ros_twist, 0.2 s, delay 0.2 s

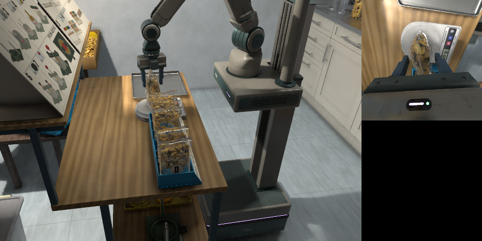R 497 86 149, 0 0 -100, -98 -18 0, 63. Base. Camera 601 1286 747, -16 -82 -55, -98 18 1

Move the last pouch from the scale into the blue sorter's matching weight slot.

twist: {linear: {x: 0.000, y: 0.000, z: 0.000}, angular: {x: 0.00, y: 0.00, z: 0.00}}
gripper: {position: 0.027}
cmd_vel: {linear: {x: 0.000, y: 0.000}, angular: {z: 0.00}}
